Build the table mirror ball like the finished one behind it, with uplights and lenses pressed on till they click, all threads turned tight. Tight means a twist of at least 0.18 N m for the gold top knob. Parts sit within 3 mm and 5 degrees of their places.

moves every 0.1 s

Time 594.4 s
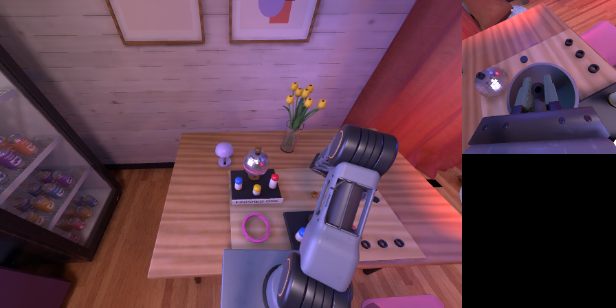C546 R631656347582550473469501405019e568566315

R468449480
R468450479
R467450479
R466451477
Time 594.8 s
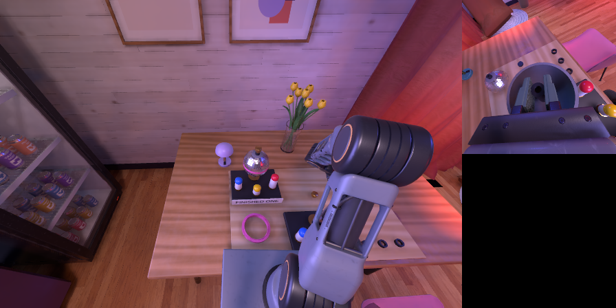C546 R617634338582550473469501405019e556548298

R465453475
R465457474
R463466473
R463476474
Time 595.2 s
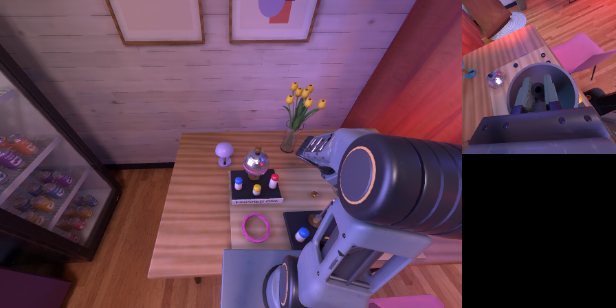C546 R600617327582550474469501405019e546539277

R471488481
R482497489
R492501495
hold
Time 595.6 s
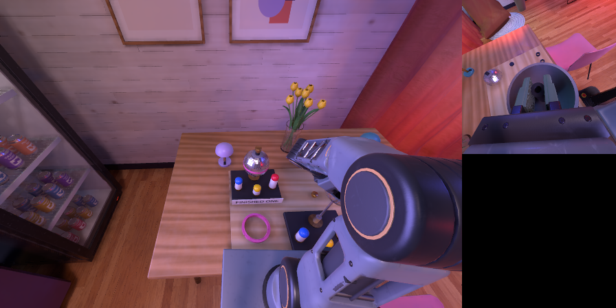C546 R593615322582550473468500405019e543537269

hold
hold
R499503501
R499506501
R499507501
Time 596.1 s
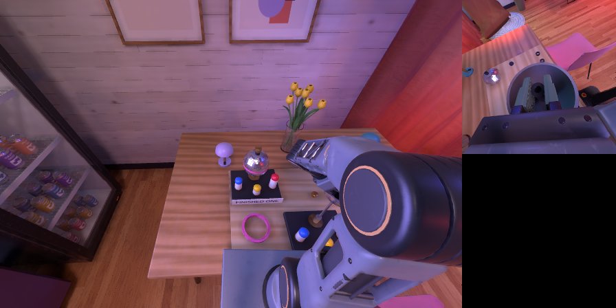C546 R593616323582550473468500405019e543538270

R500507500
R500508500
R500509500
R500506500
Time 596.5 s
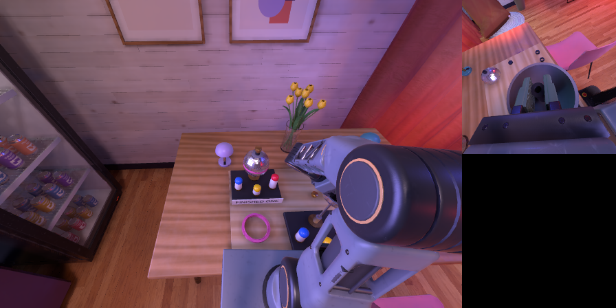C546 R593620323582550473468501405019e543538273

hold
hold
R500505500
R500513500
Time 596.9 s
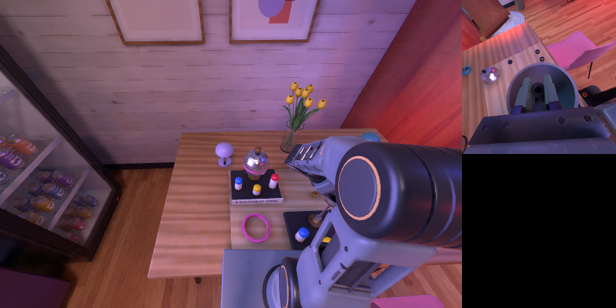C546 R593622323582550473468500405019e544538275

R500525501
R500535501
R500541501
R500543501
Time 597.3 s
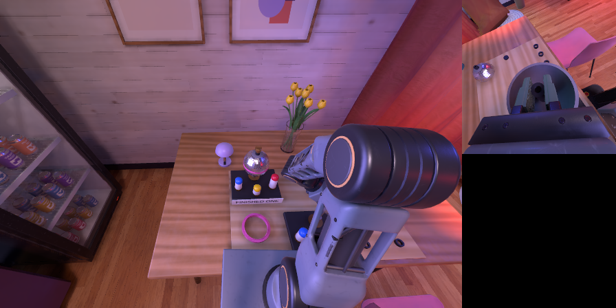C546 R593636323582550473468500405019e545542287

R500542501
R500538501
R500528501
R500519501
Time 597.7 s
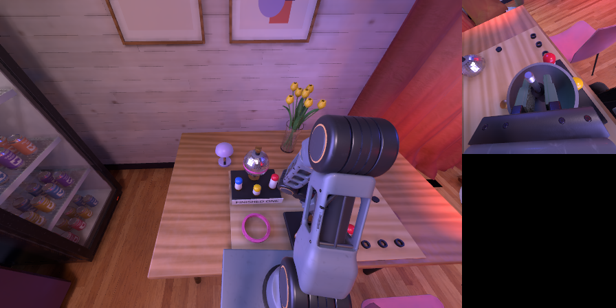C546 R593653323582550473468500405019e547549302

R500513501
R500509501
R500504501
hold
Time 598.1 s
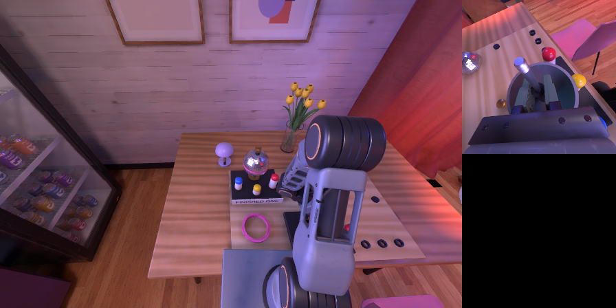C546 R593657323582550473468500405019e548552306

hold
R500500501500500500500
hold
hold
hold
R500500500
hold
hold
hold
R500500500500500500514
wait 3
